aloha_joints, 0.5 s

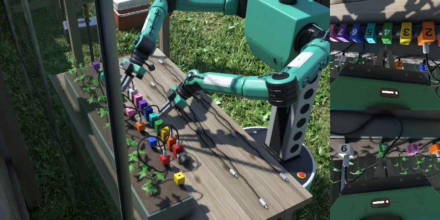R joints 95 30 -101 82 61 -47 51, 816 -117 171, 68 20 -70, -29 96 0, 11. L joints 94 28 -109 100 45 -53 77, 709 48 107, 67 -21 -71, 29 96 0, 11. Torso joints 588. Base. Camera 1281 1195 1123, -36 -70 -61, -88 47 -1
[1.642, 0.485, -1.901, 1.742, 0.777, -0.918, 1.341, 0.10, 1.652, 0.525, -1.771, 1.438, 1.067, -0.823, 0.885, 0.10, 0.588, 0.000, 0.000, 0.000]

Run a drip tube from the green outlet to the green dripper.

[1.643, 0.485, -1.901, 1.743, 0.776, -0.919, 1.342, 0.00, 1.625, 0.514, -1.711, 1.332, 1.307, -0.805, 0.730, 0.00, 0.588, 0.000, 0.000, 0.000]
